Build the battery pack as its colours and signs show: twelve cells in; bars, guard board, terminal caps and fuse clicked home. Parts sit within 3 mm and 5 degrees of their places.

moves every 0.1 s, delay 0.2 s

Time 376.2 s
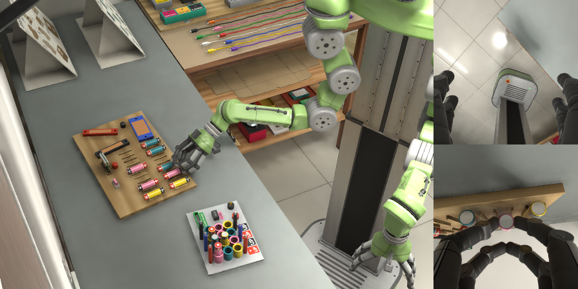C545 R466842572432555452548484414014t518486647i518516647m482506643r482494644e585815607 L605817453500600500407500536126t518574647i518426647m482426647r482574647e640780517

R512478451477511467500t500515494i500479492m500489495r500511495
R513479449478513465500t500516493i500477490m500488494r500512494
R516480449481514463500t500517493i500475489m500486493r500514493
R520481449483515461500t500518491i500473487m500484491r500516491
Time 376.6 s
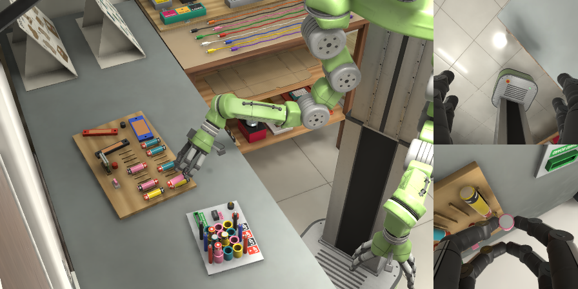C545 R470832554449564443521445419014t518486647i518516647m482506643r482494644e574811605 L605817453500600500407500536126t518574647i518426647m482426647r482574647e640780517

R524481451487516461500m500485492
R528483453491517460500t500518492i500474488r500515492e474482482
R531483455494518461500e474483481
R534484457498518462500
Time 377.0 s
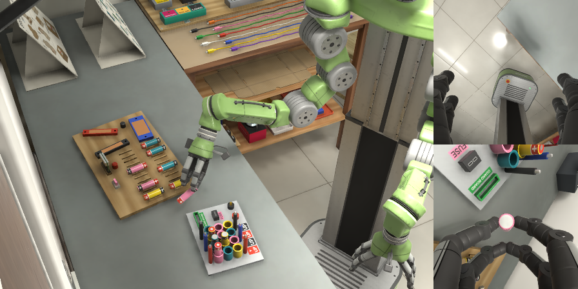C545 R479825532473573438468432434014t518486647i518516647m482506643r482495643e563804599 L605817453500600500407500536126t518574647i518426647m482426647r482574647e640780517

R537486461501518464500
R538487464504518466500
R538488467507518469500
R535490470509516472500
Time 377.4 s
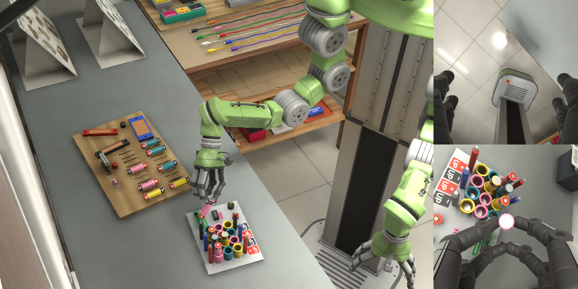C545 R494820515497581441422461450014t518486647i518516647m482506643r482495643e556795591 L605817452500600500407500536126t518574647i518426647m482426647r482574647e640779517

R527493477508513479500
R517495486505509487500
R509497494502504494500
R504497499500501498500
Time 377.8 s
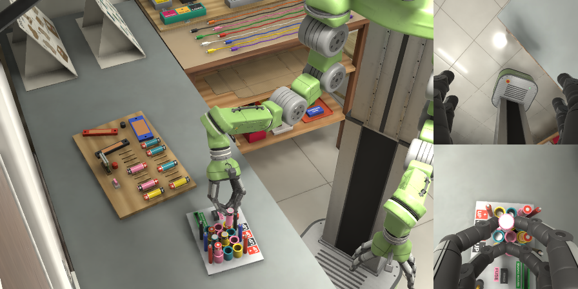C545 R508817504514585450406496467014t518486647i518516647m482506643r482495643e553787584 L605817452500600500407500536126t518574647i518426647m482426647r482574647e640779517

hold
hold
R500505501
R500510501
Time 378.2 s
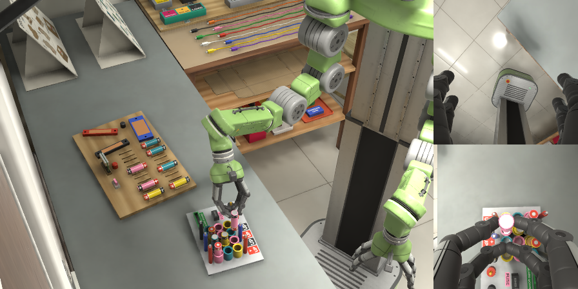C545 R509816503516585450405500469014t518486647i518516647m482506643r482495643e553787584 L605817453500600500407500536126t518574647i518426647m482426647r482574647e640779517

R501518502
R501524502
R501527502
R501523501t500515494i501478491m500489495r500511495
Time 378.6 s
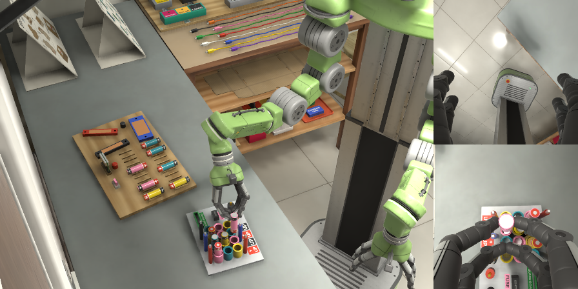C545 R509822503516585450405500469014t518486647i518516647m482506643r482495643e554790585 L605817452500600500407500536126t518574647i518426647m482426647r482574647e640779517

R501519501t500510496i501485494m500496498r500504498
R501515501t500508497i501487495m500498499r500502499
R501511501i501487496
R501507501i501487496
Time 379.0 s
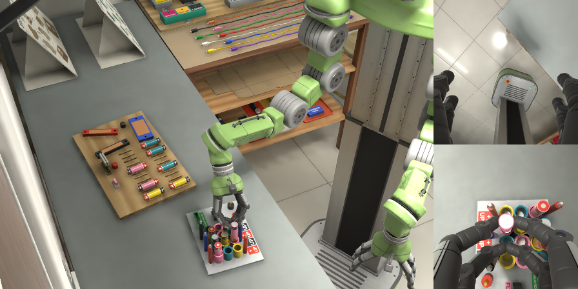C545 R509831503516585450405500469014t518486647i518516647m482506643r482494644e555793586 L605817453500600500407500536126t518574647i518426647m482426647r482574647e640779517

R501504501i501487496
Ri501486495
Ri501486495
Ri501487495
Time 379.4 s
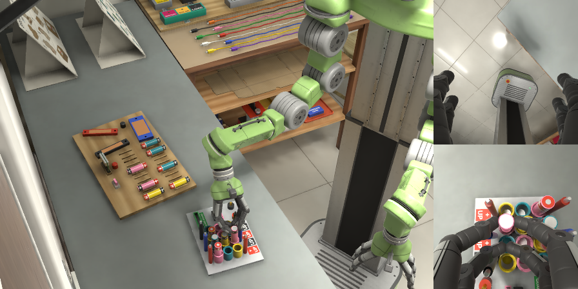C545 R509835503516585450405500469015t518486647i518517647m482507644r482494644e556794586 L605817452500600500407500536126t518574647i518426647m482426647r482574647e640779517

Rt500507497i501490496m500498499r500502499
R500500501t500502499i500496499m500499500r500501500
Rt500499500i500501500m500501500r500499500
Rt500499500i500501500m500501500r500499500
Rt500498500i500502500m500502500r500498500
Rt500498500i500503500m500503500r500497500
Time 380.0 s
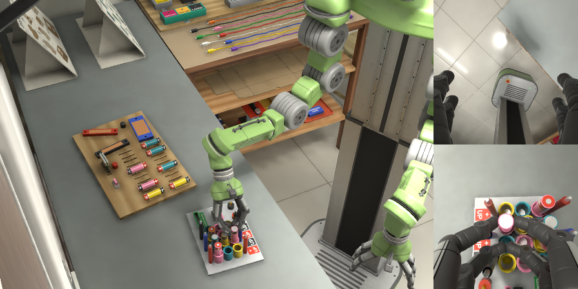C545 R509835503516585450405500469018t518484647i518518647m482508644r482493644e555794586 L605817452500600500407500536126t518574647i518426647m482426647r482574647e640779517

Rt500495500i500506500m500507501r500492501
Ri500505500m500509502r500490502
R501499501t500497499i500504499m500509502r500491502
R501495501r500494501
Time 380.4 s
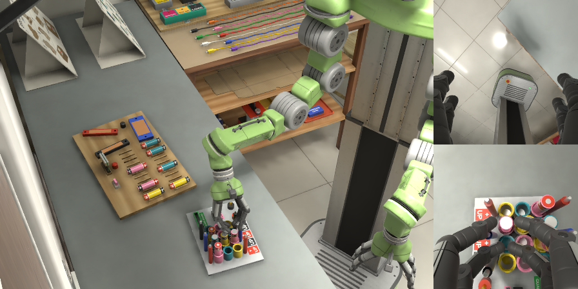C545 R509835503516585450405500469024t518480647i518521647m482512644r482488645e555794586 L605817453500600500407500536126t518574647i518426647m482426647r482574647e640779517

R500489501m500504501r500496501
R497482506501502499500i500499500
R493479513503505498500t500501500i500498500
R484482526506509496500
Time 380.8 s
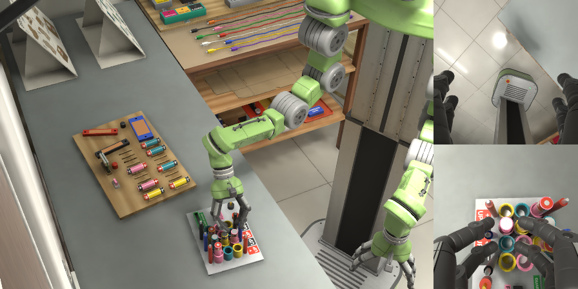C545 R509832503516585450405500469029t518479646i518524646m482519646r482480646e555792586 L605817452500600500407500536126t518574647i518426647m482426647r482574647e640779517

R475489538508513495500i500498500m500501500
R469494547510516494500
R466498552511518494500
R465499553511520494500e486491507
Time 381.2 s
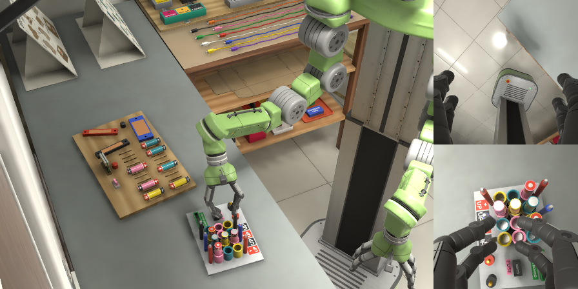C545 R501826515514588455402507484026t518480646i518521646m482520646r482480647e552787588 L606817452500600500407500536126t518574647i518426647m482426647r482574647e640779517

R465501553512520494500
R465502553512520495500
R465502553511520497500
R466503553511521497500
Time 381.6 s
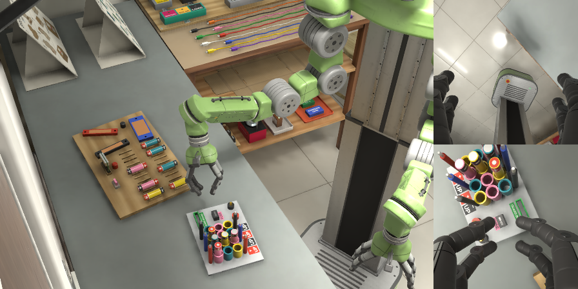C545 R486826537512593466402517514025t518480646i518521646m482521646r482480647e546783592 L605817453500600500407500536126t518574647i518426647m482426647r482574647e640779517

R466503553511521498500
R466504552511521499500e479495508
R467506551510520499500e478498508
R468510548509519499500
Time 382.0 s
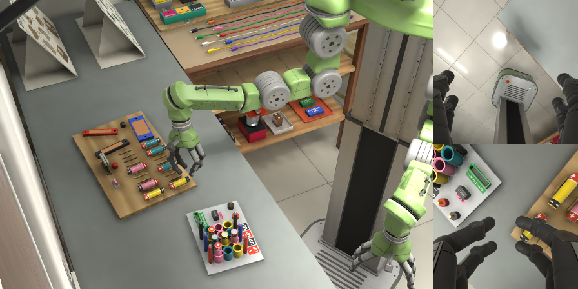C545 R471827560507597478412517544025t518480646i518521646m482521646r482480647e538779596 L605817453500600500407500536126t518574647i518426647m482426647r482574647e640780517

R470513546509518500500
R471515544509518501500
R472516543508518502500
R473516541507517503500
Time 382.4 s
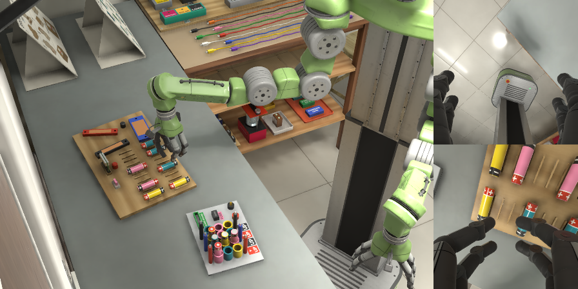C545 R457832580505599489428511568025t518480646i518521646m482521646r482480647e529779599 L605817453500600500407500536126t518574647i518426647m482426647r482574647e640780517

R476516538507515503500
R482511528506511502500
R488507518504508502500
R494503509
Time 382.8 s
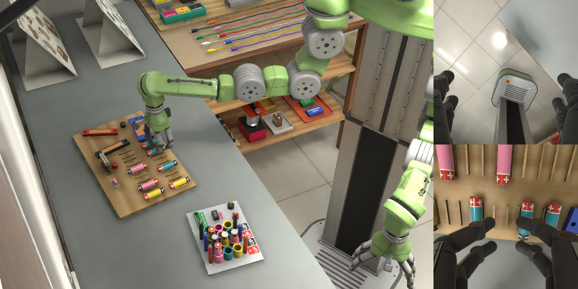C545 R446839596502600498445503584025t518480646i518521646m482521646r482480647e522778603 L605817453500600500407500536126t518574647i518426647m482426647r482574647e640780517

hold
hold
hold
hold
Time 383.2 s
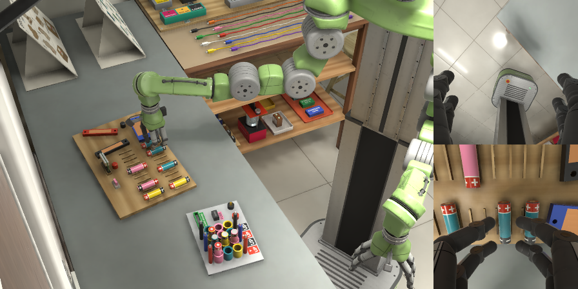C545 R443841600500600500450500586025t518480646i518521646m482521646r482480647e521779604 L605817453500600500407500536126t518574647i518426647m482426647r482574647e640780517

hold
hold
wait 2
R502503499
R502509499
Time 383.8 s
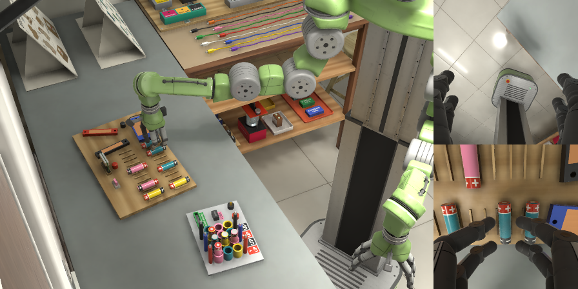C545 R443841600500600500449500586025t518480646i518521646m482521646r482480647e521779604 L605817453500600500407500536126t518574647i518426647m482426647r482574647e640780517

R502515500
R501518501
R501515501
R501509500t500502500i500498500m500498500r500503500
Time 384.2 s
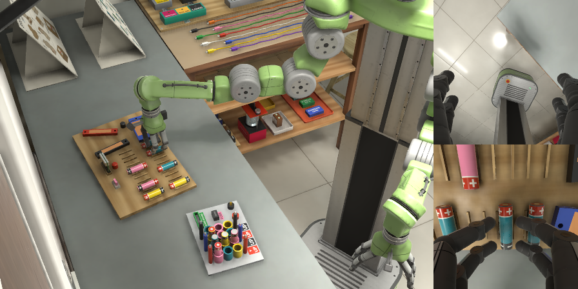C545 R444847600500600500449500586025t518480646i518521646m482521646r482480647e521781604 L605817453500600500407500536126t518574647i518426647m482426647r482574647e640780517

Rt500504500i500496500m500496500r500505500
R502500500t500504500m500496500r500505500
Rt500504500i500496500m500496500r500505500
Rt500504500i500496500m500496500
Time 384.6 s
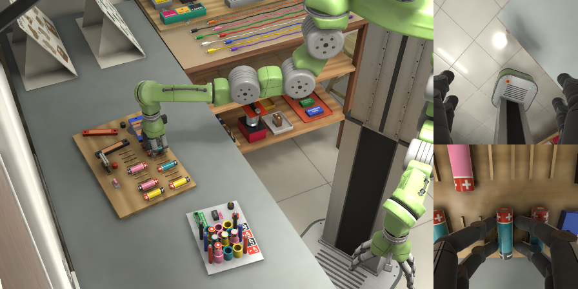C545 R443849599500600500449500586019t518483646i518518646m482518646r482483647e521782604 L605817453500600500407500536126t518574647i518426647m482426647r482574647e640780517

Rt500502499i500496499m500496499r500505498
R501500501t500508496i500487495m500487495r500514494
Rt500514493i500479490m500479490r500523489
Rt500516493i500477489m500477489r500525488
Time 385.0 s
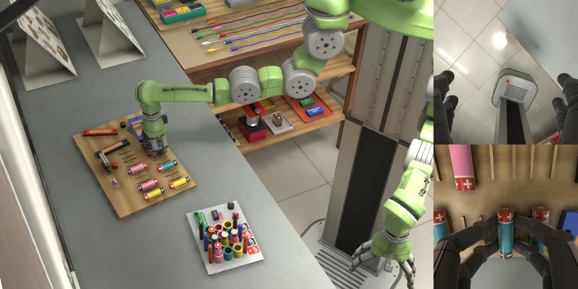C545 R443849599500600500450500586016t518484646i518516646m482516646r482484647e521782604 L605817453500600500407500536126t518574647i518426647m482426647r482574647e640780517

Rr500525488
hold
R501499501
R501495501
R501489501500498500500
R501478501500490501500
R502472500500481501500
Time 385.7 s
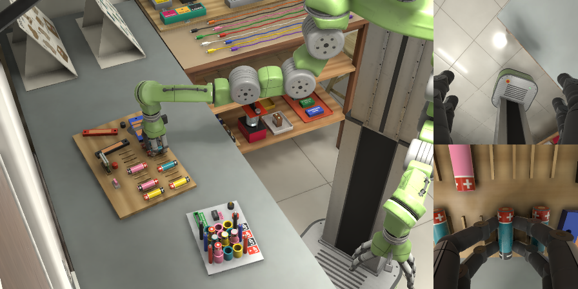C545 R444849599500600500449500586013t518486646i518515646m482515646r482484646e521781604 L605817453500600500407500536126t518574647i518426647m482426647r482574647e640780517

R502474499500470500500
R501478500500461500500
R501485500500456500500
R501492500500455499500
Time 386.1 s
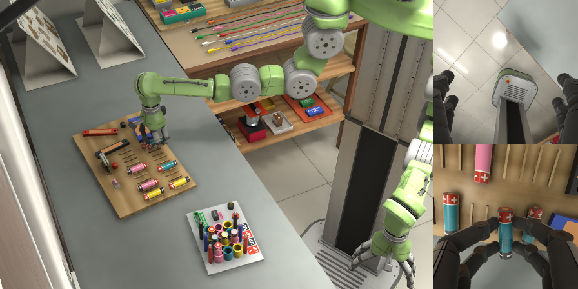C545 R444839600499600500424500565013t518486646i518515646m482514646r482485646e521779604 L605817453500600500407500536126t518574647i518426647m482426647r482574647e640780517

R501496500500454499500
R501497500500454500500
R502498500500455500500
R502499500500455500500
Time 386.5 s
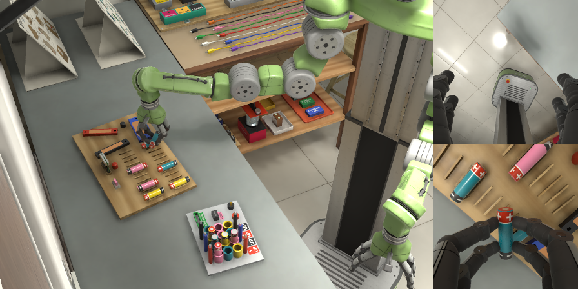C545 R443836600500600500400500505013t518486646i518515646m482514646r482485646e520780604 L605817453500600500407500536126t518574647i518426647m482426647r482574647e640780517

R502499500500454500500
R502499500500454500500
R501499500500454500500
R501499501500455500500
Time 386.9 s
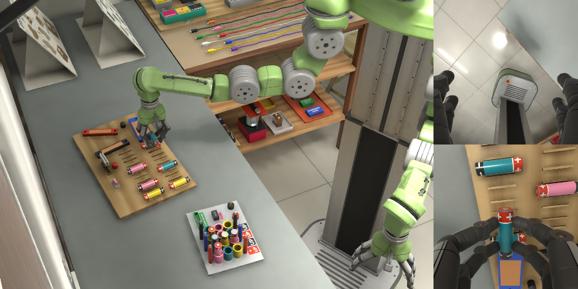C545 R444836599500600500418500442013t518486646i518515646m482514646r482485646e520782604 L605817453500600500407500536126t518574647i518426647m482426647r482574647e640780517

R501498501500455500500
R502499500500454500500
R502504500500454500500
R502509500500455501500
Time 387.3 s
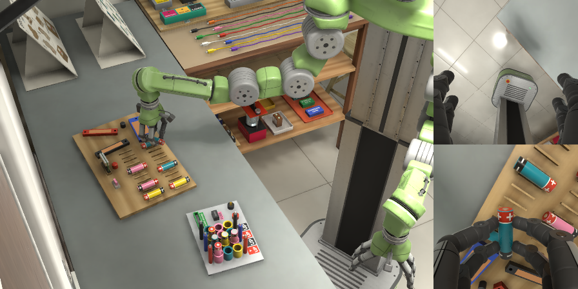C545 R443836600500600500471500404013t518486646i518515646m482514646r482485646e520784604 L605817453500600500407500536126t518574647i518426647m482426647r482574647e640780517

R501515500500459500500
R501520500500464500500
R501521500500474500500
R502519501500485501500
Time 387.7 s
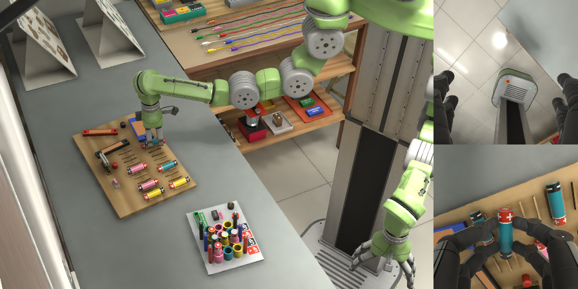C545 R443841600500600500532500405013t518486646i518515646m482514646r482485646e520788604 L605817453500600500407500536126t518574647i518426647m482426647r482574647e640780517

R502513500
R502507500
hold
R502499500500500500500
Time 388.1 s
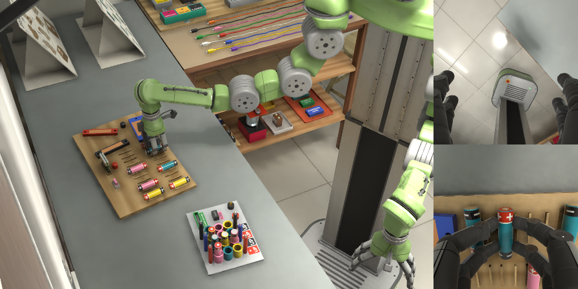C545 R443849600500600500550500413013t518486646i518515646m482514646r482485646e521791604 L605817453500600500407500536126t518574647i518426647m482426647r482574647e640780517

hold
hold
R501500501t500511495i500483493m500484493r500518492
Rt500504499i500494498m500494498r500506498
Rt500499500i500501500m500501500r500499500
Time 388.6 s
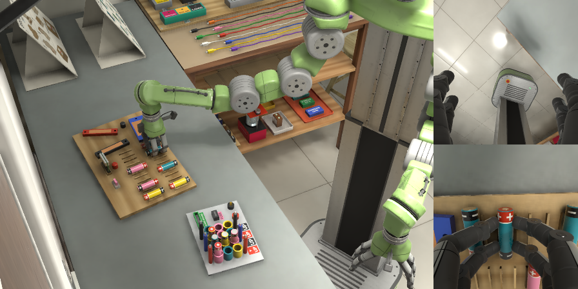C545 R443849599500600500550500413013t518486646i518515646m482514646r482485646e521791604 L605817453500600500407500536126t518574647i518426647m482426647r482574647e640780517

R502500500t500499500i500501500
Rt500498500i500502500m500501500r500498500
R502499500t500498500i500502500m500502500r500498500
R502494500i500503500r500498500
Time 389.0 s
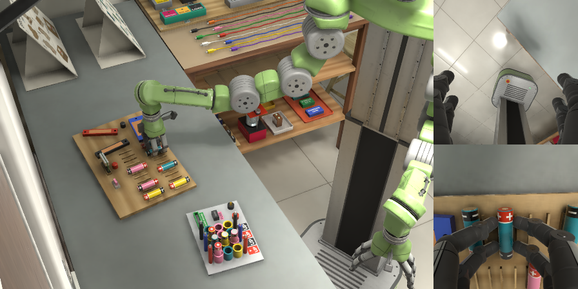C545 R443849599500600500550500413017t518483646i518516646m482516646r482483646e521791604 L605817453500600500407500536126t518574647i518426647m482426647r482574647e640780517

R502489501499500502500i500502500m500502500
R504483502495501510500t500499500m500502500r500498500
R507481503489501519500t500498500i500501500m500502500
R512484505483501529500
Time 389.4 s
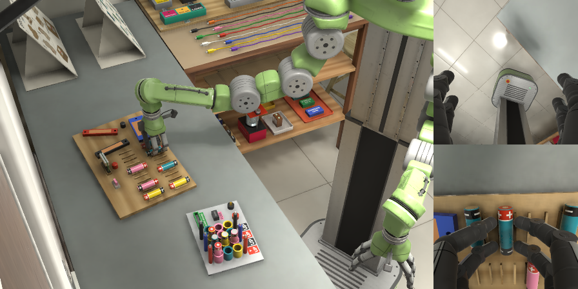C545 R443845600494600497550500413021t518482646i518519646m482518646r482481646e524793605 L605817453500600500407500536126t518574647i518426647m482426647r482574647e640780517

R514487507479501537500i500501500r500499500
R515491507477500541500m500501500
R513492507478499540500
R509495506483499531500
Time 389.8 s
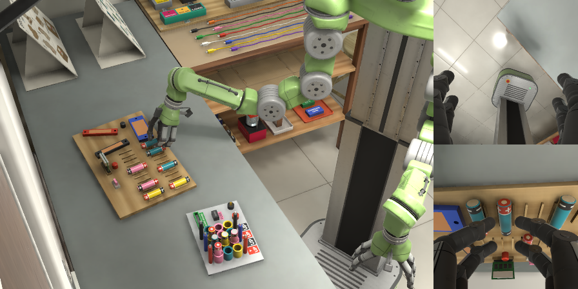C545 R447840601450582471549500413024t518480646i518520646m482520646r482480646e552809610 L606817453500600500407500536126t518574647i518426647m482426647r482574647e640780517

R505497504489499521500i500501500
R502499502494499511500
Rt500499500
hold
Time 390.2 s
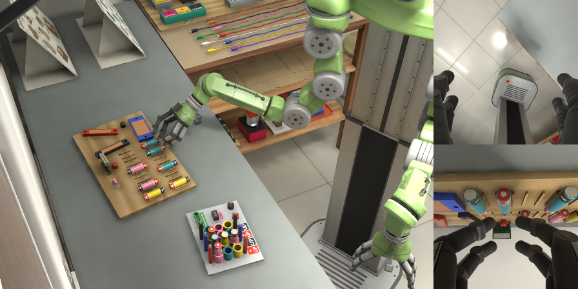C545 R449838602428555458551500414025t518480646i518521646m482520646r482480646e568815609 L605817453500600500407500536126t518574647i518426647m482426647r482574647e640780516

hold
hold
R501499501
hold
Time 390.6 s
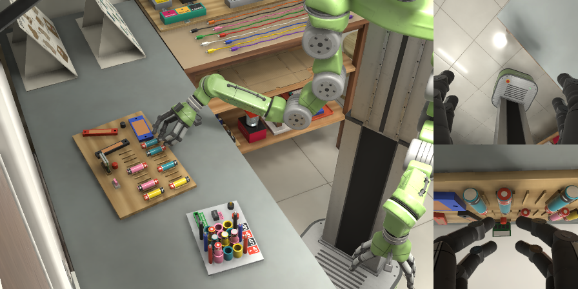C545 R449837603428555458551500414026t518479646i518521646m482520646r482480646e568815609 L605817453500600500407500536126t518574647i518426647m482426647r482574647e640780517

R500499501
hold
R501499501
hold
hold
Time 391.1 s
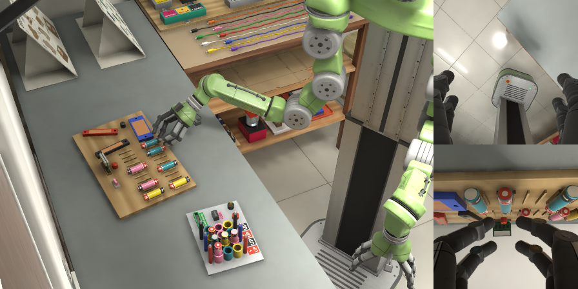C545 R449837603428555458551500414026t518479646i518521646m482520646r482480646e567815609 L605817453500600500407500536126t518574647i518426647m482426647r482574647e640780517

R501502501
R501506500
R501512500
R501516500
R501516501
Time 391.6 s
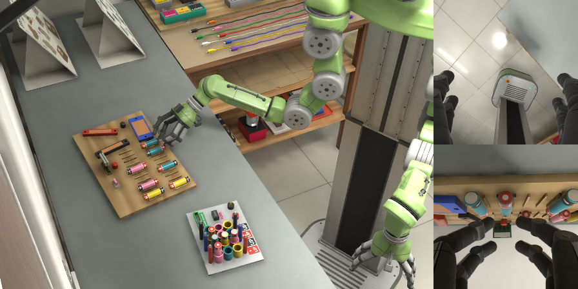C545 R449840603428555458551500414026t518479646i518521646m482520646r482480646e568816609 L605817453500600500407500536126t518574647i518426647m482426647r482574647e640780517

R501514501
R501508501
R501504500t500502500i500499500m500499500r500503500
R501502500t500507500i500493500m500493500r500505500
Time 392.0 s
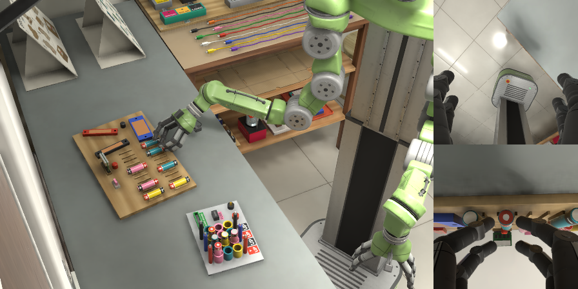C545 R449846603428555458551500414026t518479646i518521646m482520646r482480646e568816609 L605817453500600500407500536126t518574647i518426647m482426647r482574647e640780517

Rt500510500i500490500m500490500
Rt500504500m500496500r500505500
R501500501t500499500i500501500m500496500r500505500
Rm500498500r500505500
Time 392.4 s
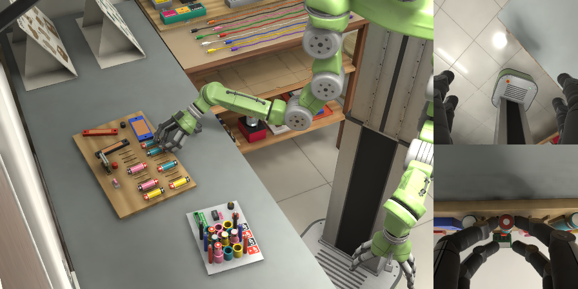C545 R449847603428555458551500414017t518485647i518518647m482513646r482484647e568817609 L606817453500600500407500536126t518574647i518426647m482426647r482574647e640780517

Rt500512496i500485494m500487495r500512495
Rt500521491i500470486m500475487r500524487
Rt500527486i500460477m500467479r500532479
Rt500524487i500462479m500475484r500525484
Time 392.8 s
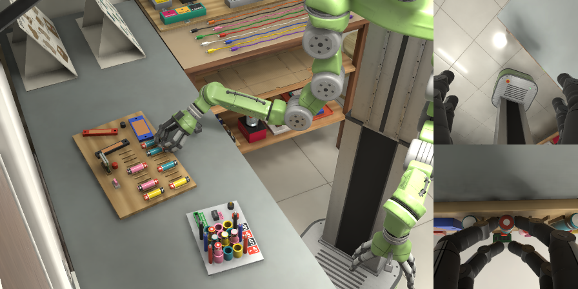C545 R449847603428555458551500414014t518487646i518517646m482505643r482494644e568817609 L605817453500600500407500536126t518574647i518426647m482426647r482574647e640780517

Rt500523488i500463480m500477485r500524485
R500498501t500522489i500465482m500478487r500523487
R500494501r500522487
R501488499499501500500t500521489i500466482
R507481491498502495500t500520490i500467483m500480488r500520488
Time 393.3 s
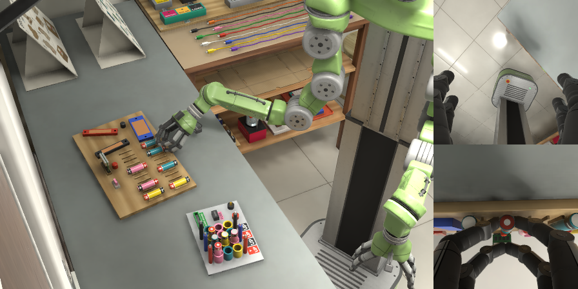C545 R449846603428555458551500414013t518488646i518517646m482504643r482494643e568817609 L605817453500600500407500536126t518574647i518426647m482426647r482574647e640780517

R514476480496503489500
R521475466493505482500
R526477455491507476500
R530479449491509473500
